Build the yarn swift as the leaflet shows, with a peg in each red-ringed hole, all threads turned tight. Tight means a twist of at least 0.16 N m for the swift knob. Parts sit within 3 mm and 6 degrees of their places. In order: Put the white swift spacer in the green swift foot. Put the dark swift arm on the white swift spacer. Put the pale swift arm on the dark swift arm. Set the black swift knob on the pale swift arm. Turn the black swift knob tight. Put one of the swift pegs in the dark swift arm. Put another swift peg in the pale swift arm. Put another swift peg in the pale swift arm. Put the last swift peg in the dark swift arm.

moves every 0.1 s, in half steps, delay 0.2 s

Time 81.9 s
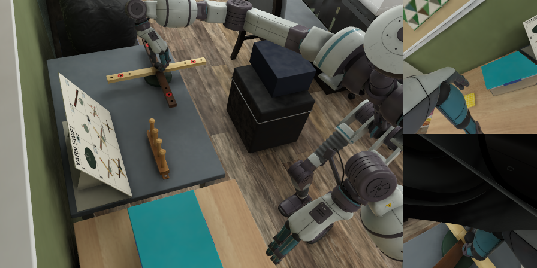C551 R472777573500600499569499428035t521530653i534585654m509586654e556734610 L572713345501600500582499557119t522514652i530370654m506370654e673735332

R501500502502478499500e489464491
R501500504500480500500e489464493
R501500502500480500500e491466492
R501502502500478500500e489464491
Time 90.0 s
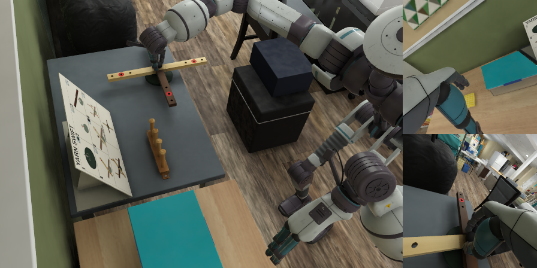C551 R470778573501600500511500599030t520533653i533579654m510587655e558711613 L571713345501600501582499557119t522514652i530370654m506370654e673735332

R501500497498382501500
R504502499498382501500
R504502499497390503500
R504500499497398503500
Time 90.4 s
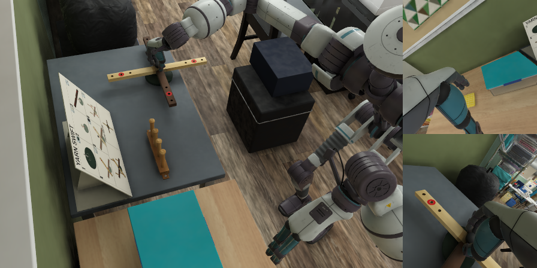C551 R470777573502600500435501576036t521530653i534586655m509586655e575722629 L571713345501600501582499557119t522514652i530370654m506370654e673735332

R502500499496404501500e565534534
R503500501496410501500
R501500502494414502500e533496517
R501500504496418501500
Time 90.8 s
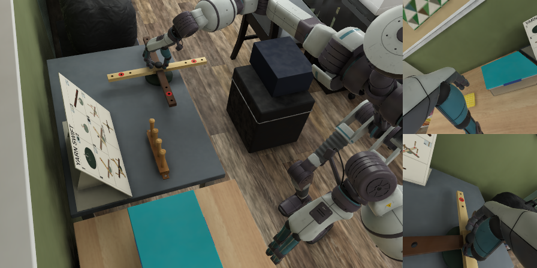C551 R471777573502600502401501512036t521530653i534586655m510586655e590730638 L572713345501600501582499557119t522514652i530370654m506370654e673735332

R501500504496422501500
R499500503496424501500
R499500503497424499500
R499500503499420498500
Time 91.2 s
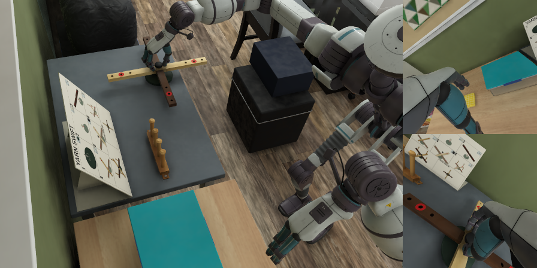C551 R472777573500600501411501455036t521530653i534586655m510586655e594729640 L572713345501600500582499557119t522514652i530370654m506370654e673734332

R501500502497418499500e450486474
R500502500497414499500
R499502503499410498500
R498498501499404498500
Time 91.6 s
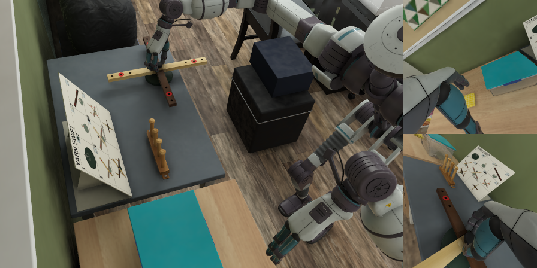C551 R472777573500600500448500414036t521530653i534586655m510586655e587726637 L571713345501600500582499557119t522514652i530370654m506370654e673734332

R499498503501396496500
R499500503501388496500e396458415
R498500501501384497500
R496498501501382497500e407462401 Le498500501
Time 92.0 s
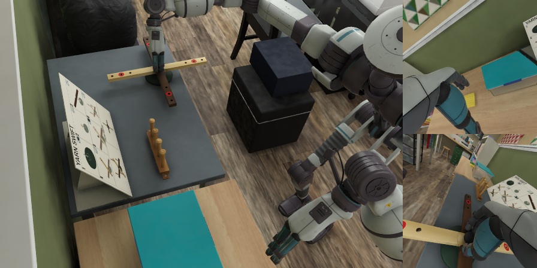C551 R472777574499600499513500401036t521530653i534586655m510586655e571720626 L571713345501600500582499557119t522514652i530370654m506370654e673735332

R498498501503382497500
R496494499503388497500
R497498499505406496500e459476442 Le500500500
R498500501505428496500e474466456
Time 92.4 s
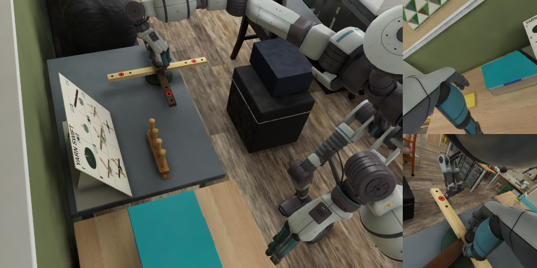C551 R471777574499600498582500442036t521530653i534586655m510586655e554713609 L571713345501600500582499557119t522514652i530370654m506370654e673735332

R500498500504450499500e485464473
R501498502502468499500
hold
R500502500502496499500
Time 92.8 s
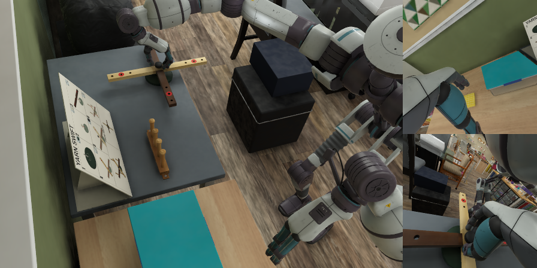C551 R471777574500600499600500492036t521530653i534586655m510586655e548708600 L571713345501600500582499557119t522514652i530370654m506370654e673735332

hold
R500500500
Rt500503500i500497500m499497500
Rt500505500i500495500m499494500
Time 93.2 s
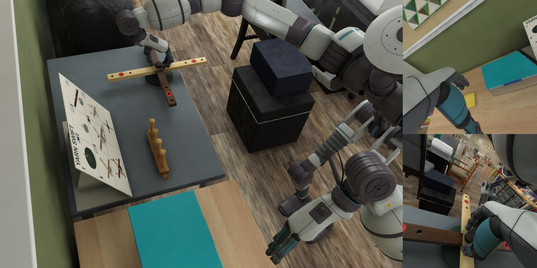C551 R471777574500600500600500499036t521530653i534586655m510586655e548707599 L571713345501600500582499557119t522514652i530370654m506370654e673735332

R500500500500502500500t500505500i500495500
Rt500505500i500495500m500499500
R498502501500504500500t500504500i500495500
R498500501500512500500t501506498i499497499m500495498
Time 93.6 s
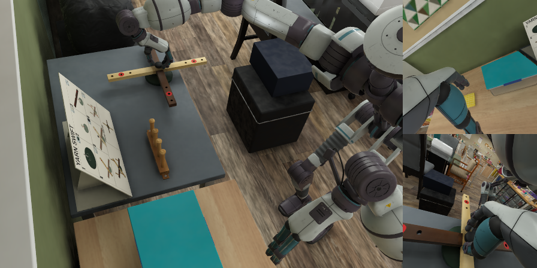C551 R471777574500600500600500498027t521534653i534581655m509582655e548707599 L571713345501600500582499557119t522514652i530370654m506370654e673735332

R500500500500524500500t501514496i498494498m500490497
R502502499500544500500t502517495i498492497m500488496
R502500499501568502500
R502500499501592502500m499490496
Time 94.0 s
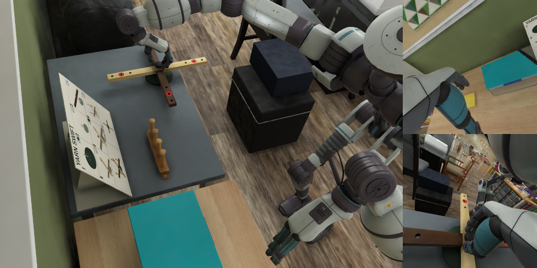C551 R471777574500600500599500489023t521537653i534579654m509582655e548708600 L571713345501600501582499557119t522514652i530370654m506370654e673735332

R501502497499610503500t501518494i499491497m499489495
R501502497498616501500t501521493i499490497m499488495
R501502496497616503500t501524492i498489496m499487495
R499502496497616503500i498490497
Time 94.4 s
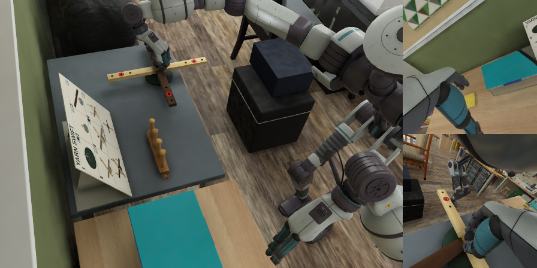C551 R471777574500600502576501435022t523537653i534578654m509580654e554712609 L571713345501600501582499557119t522514652i530370654m506370654e673735332

R498500494497612503500
R498502494497606503500t500524492m500489496
R496502495497600505500e590544562
R496500495497592505500
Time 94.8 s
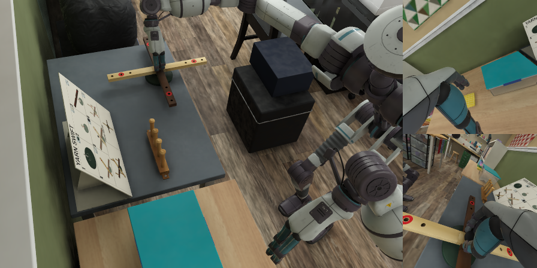C551 R472777574501600502504502400021t523537653i533577654m508579654e572720627 L572713345501600501582499557119t522514652i530370654m506370654e673735332

R496500495497584505500e564530537
R496502495499580504500
R494500495499578503500e539516519
R494500494501578502500t499526491
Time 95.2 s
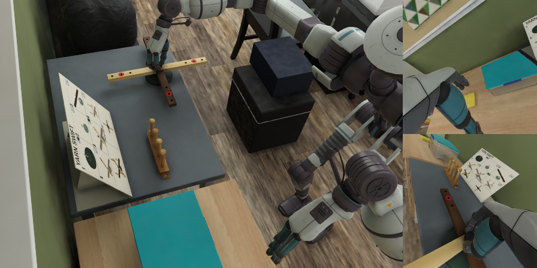C551 R472777574501600501441501419022t523536653i533577654m509578654e588728637 L572713345501600501582499557119t522514652i530370654m506370654e672735332

R494500495501578504500
R494500495501578504500e503498501
R494500495501580504500
R493500498503582501500
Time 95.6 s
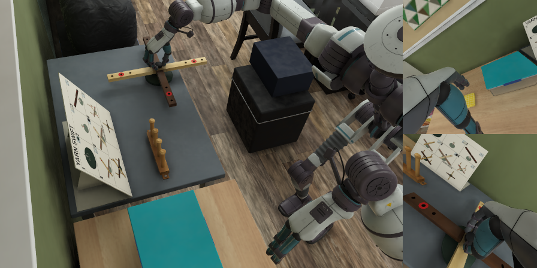C551 R472777573501600500407501463022t521535653i533576653m509578654e594729640 L572713345501600500582499557119t522514652i530370654m506370654e673735332

R493500498504586501500i499494498
R493500498504592501500
R494498500504602501500
R492498500504610499500
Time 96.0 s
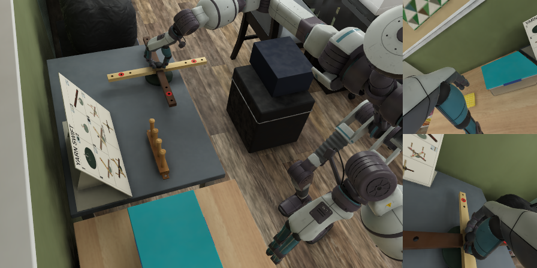C551 R471778573501600499402501520022t520536653i533575653m509579654e590727638 L572713345501600500582499557119t522514652i530370654m506370654e673735332

R492498502504616499500
R494498502506618498500e396466419
R495498504506618498500t505526492i499493498e403462415 Le502498499
R497498503505618496500
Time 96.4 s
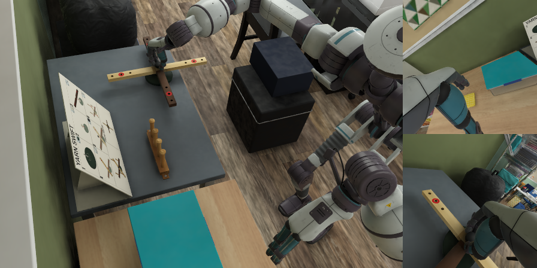C551 R471778573500600497443502582022t519536652i533576653m509580654e574721628 L572713345501600500582499557119t522514652i530370654m506370654e673735332

R497498503505604496500e428456424 Le500504500
R499498503505578496500e449448436
R499496503503556497500e464450452
R499496504503540497500
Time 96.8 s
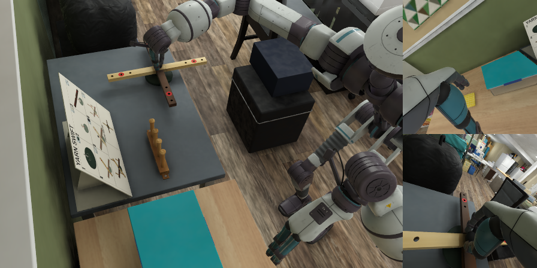C551 R471778573499600498519502598021t520537652i533576654m509581654e558714613 L572713345501600500582499557119t522514652i530370654m506370654e673735332

R499496503501528497500e485480478
R499498503501516497500t504523493i499491497m499486495
hold
hold
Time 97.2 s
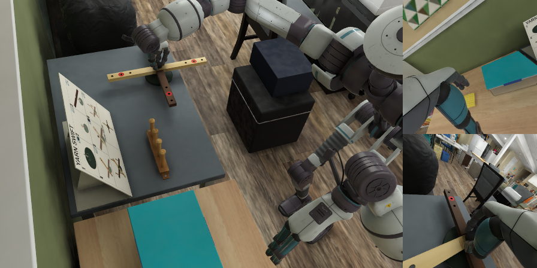C551 R471778573499600500549501587021t520538652i533577654m509581655e553707607 L571713345501600500582499557119t522514652i530370654m506370654e673735332

hold
R500500500500500500500
hold
hold
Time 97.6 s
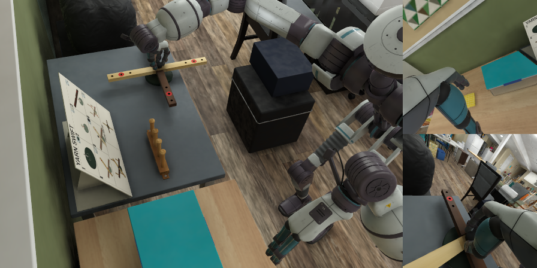C551 R471778573500600500551500586021t520538652i534577654m508581655e553707606 L571713345501600500582499557119t522514652i530370654m506370654e673735332

hold
R499498503t503515496i499494498m500490497
R499498503501496497500t501504499i500499499m500498499
R501498502501492497500t500499500i500501500m500501500
R501498502499484498500
R501498502499464498500t500499500e516522524
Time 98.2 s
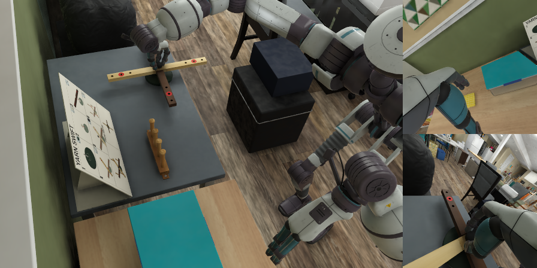C551 R471778573499600500551501586022t520537653i534577654m508582655e553707606 L572713345501600500582499557119t522514652i530370654m506370654e673735332

R500498500499440498500i500501500m500501500
R499500498499414498500t500497500i500504500m500503500
R501500496500394500500t499496500m500504500
R503500497500384500500i500503500
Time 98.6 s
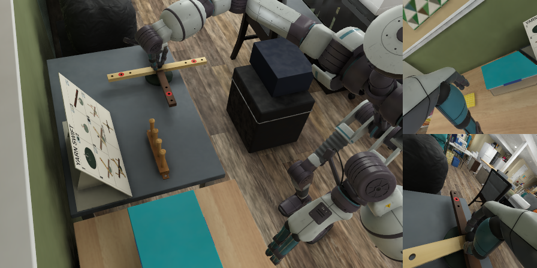C551 R470778573501600500528500596026t521535653i534579654m508583655e556710610 L571713345501600501582499557119t522514652i530370654m506370654e673735332

R504500499498382501500t500498500i500503500m500500499
R504502499496384501500t501499500
R504502499496384501500i500502501m501499500
R501500497496390501500
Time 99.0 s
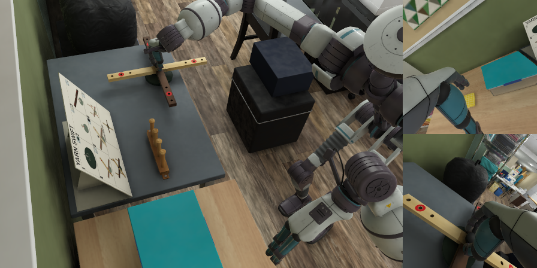C551 R470777573501600501453500588033t520531653i534583654m508587655e570719625 L571713345501600501582499557119t522514652i530370654m506370654e673735332

R502500499496396501500
R502502499496404501500e568538536
R503502501496412501500
R503502501496416501500e533498517
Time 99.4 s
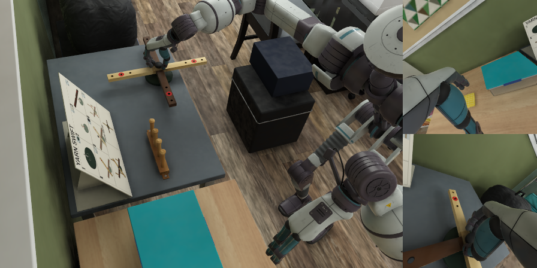C551 R471777573502600501404501529035t521531653i534585655m509586655e587728637 L572713345501600501582499557119t522514652i530370654m506370654e673735332

R501502502496418499500
R501500502496422499500
R499500503496424499500
R499502503496424499500
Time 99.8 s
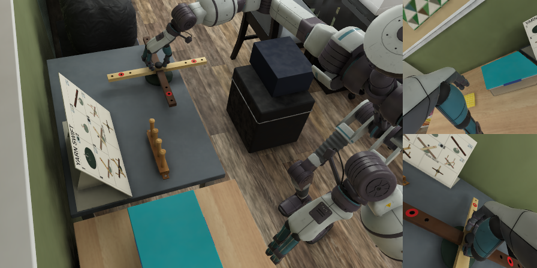C551 R471777573501600502405501469035t521530653i534585655m509586655e594729640 L571713345501600500582499557119t522514652i530370654m506370654e673734332

R500502500497422497500
R500500500497420497500
R500500500499414496500
R500502500499410498500
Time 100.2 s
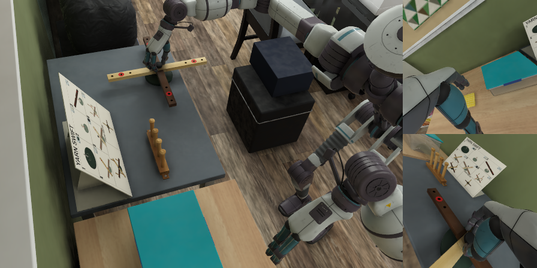C551 R471777573500600501435500424035t521530653i534585655m509586655e590727638 L571713345501600500582499557119t522514652i530370654m506370654e673735332

R500500500499404496500
R499500503499396496500
R498498501501390496500
R497498499501386496500i500501500e397460404 Le500502500
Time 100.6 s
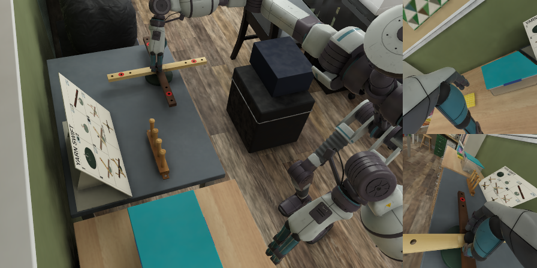C551 R472778574499600500493500400035t521530653i534585655m509586655e577722630 L571713345501600500582499557119t522514652i530370654m506370654e673734332

R497496499501382496500
R496494501503382497500
R497498499503388497500e437478417
R497498499503406497500e455472436
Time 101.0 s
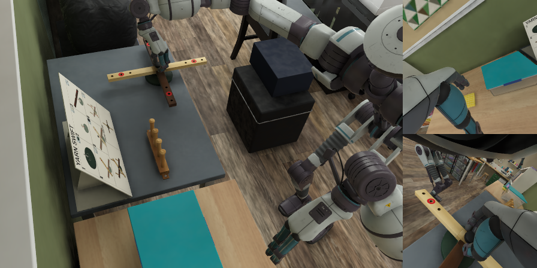C551 R471777574499600498566500425035t521530653i534586655m509586655e558715613 L571713345501600500582499557119t522514652i530370654m506370654e673735332

R497498499503426497500e471466454
R500498500503448497500e482470470
R500496500504466499500
R500498500504484499500e495486489
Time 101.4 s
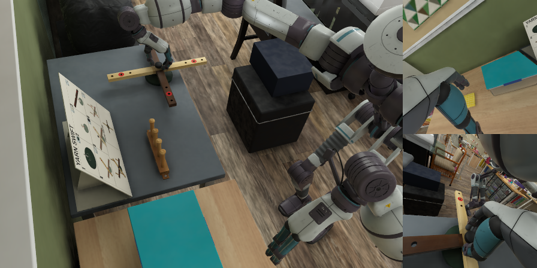C551 R471778574499600498599500483035t521530653i534586655m509586655e549710601 L571714345501600500582499557119t522514652i530370654m506370654e673735332

hold
hold
hold
Rt500502501i500496500m500497500
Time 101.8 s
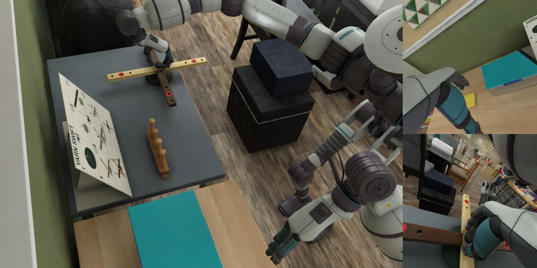C551 R471777574500600500600500499035t521530653i534586655m509586655e548707599 L572713345501600500582499557119t522514652i530370654m506370654e673735332

Rt500505501i500494500m500495500
R500500500500502500500t500505500i500493500m500494500
R500500500500504500500t500506500i500493500m500499500
R500500500500510500500t500506499
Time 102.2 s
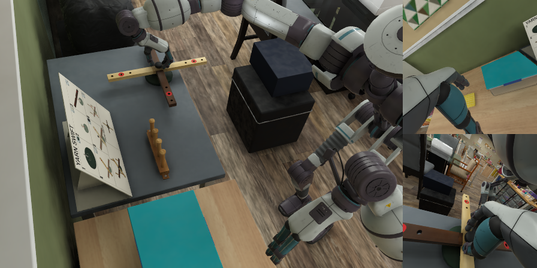C551 R471777574500600500600500498029t521533654i534581655m509583655e548707599 L571713345501600500582499557119t522514652i530370654m506370654e673735332

R500500500500518500500i499497498m500495498
R500500500500538500500t502514495i498493497m499490496
R500500500500560500500t502519494i498491497m499488496
R502500499499586503500
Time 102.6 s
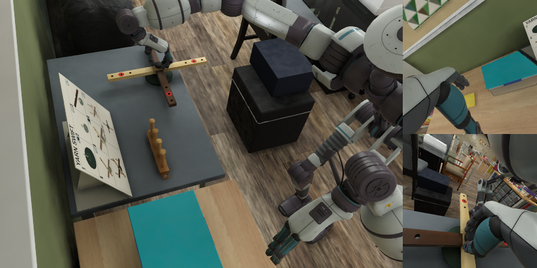C551 R471777574500600500599500489024t521536654i534578655m509582655e548707599 L571713345501600500582499557119t522514652i530370654m506370654e673735332

R501500497499604503500t502519494i498490497
R503500497499616503500t501517495
R501502496499618503500t502520494i498490497m500489496
R501500496497616503500t502523493i498489497m500488496
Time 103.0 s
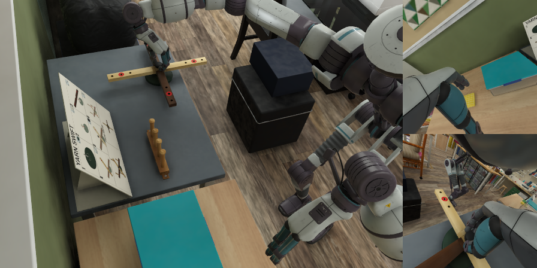C551 R471778574501600501573501432022t522537653i534578654m509581654e553711608 L571713345501600501582499557119t522514652i530370654m506370654e673735332

R499502496497612503500t502526491i498488496
R498502494497606503500
R498502494497600503500
R496500495499594503500m499489496e580542551
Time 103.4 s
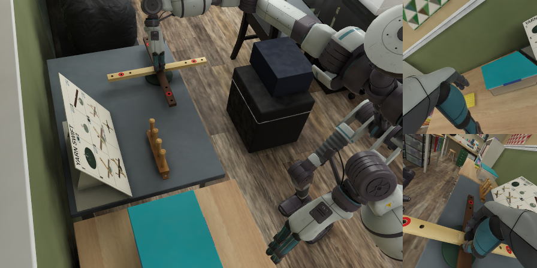C551 R472777574501600501500501400021t522537653i534576654m509579654e571719626 L572713345501600501582499557119t522514652i530370654m506370654e673735332

R496500495499588503500
R496500493499582504500
R496500493499578504500e543512522
R494500495501576504500e532512515
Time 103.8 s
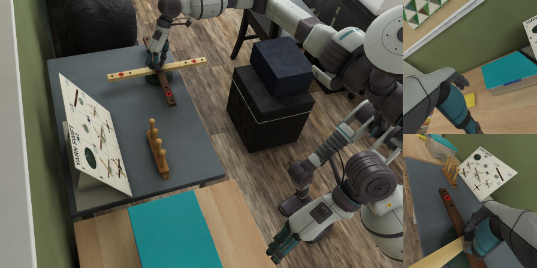C551 R472777574502600500439501421021t522536653i534576654m509578654e587727637 L572713345501600501582499557119t522514652i530370654m506370654e673735332

R494500495501576502500
R494500495501576502500
R494500495501578502500
R494500495503578501500e477494488
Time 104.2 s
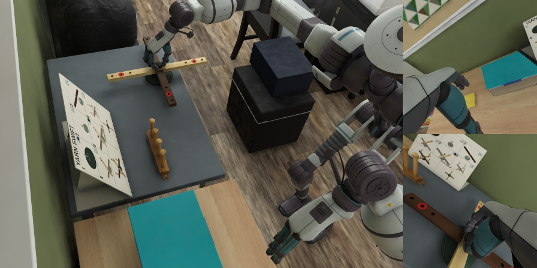C551 R472777573501600499406501465021t521535653i534575654m509578654e594729640 L572713345501600500582499557119t522514652i530370654m506370654e673735332

R493500498504584501500
R493498498504592501500
R493500498504598501500
R494498500504606501500
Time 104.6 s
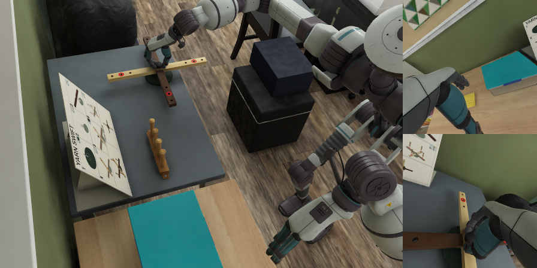C551 R471778573501600499402501522021t520535653i534575654m508579654e591728639 L572713345501600500582499557119t522514652i530370654m506370654e673734332

R494498502504614499500
R494498502506618498500
R494498502506618498500
R496498501505618496500e406464414 Le500502500
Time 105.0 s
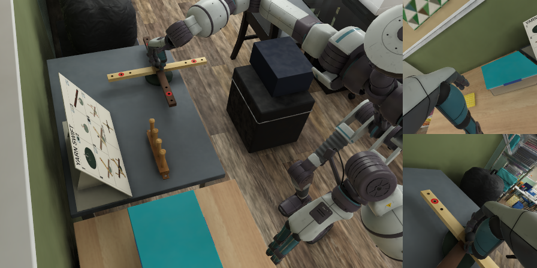C551 R471778573499600497445502583021t519536653i534575654m508580654e576721630 L572713345501600500582499557119t522514652i530370654m506370654e673735332

R497498503505610496500e420458418 Le500504500
R497496503505588496500e441452432 Le500504500
R499496503505566496500e458454446
R499496503503552497500t507526492m500487495e470456457
